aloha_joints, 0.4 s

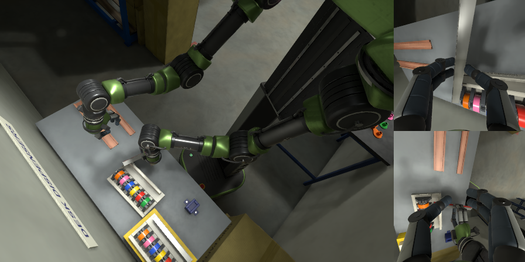R joints -15 35 72 6 -90 156, 640 -86 1116, -27 -25 -93, -72 -59 37, 27, tips 0 -23 146, 12 21 146, -12 22 147. L joints -24 14 77 -14 -99 -54, 527 2 951, 12 -39 -91, -19 89 -41, 14, tips 0 17 144, 12 -15 146, -12 -15 146. Torso joints 828. Base. Camera 577 347 1916, -29 -36 -89, -93 33 17
[-0.424, 0.247, 1.346, -0.244, -1.726, -0.936, 0.11, 0.000, 0.017, 0.144, 0.012, -0.015, 0.146, -0.012, -0.015, 0.146, -0.258, 0.617, 1.255, 0.113, -1.570, 2.722, 0.22, 0.000, -0.023, 0.146, 0.012, 0.021, 0.146, -0.012, 0.022, 0.147, 0.828, 0.000, 0.000, 0.000]

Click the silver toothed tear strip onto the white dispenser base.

[-0.381, 0.269, 1.325, -0.333, -1.630, -1.320, 0.00, 0.000, 0.007, 0.141, 0.012, -0.005, 0.143, -0.012, -0.005, 0.142, -0.258, 0.616, 1.256, 0.112, -1.570, 2.722, 0.22, 0.000, -0.023, 0.146, 0.012, 0.021, 0.146, -0.012, 0.022, 0.147, 0.828, 0.000, 0.000, 0.000]
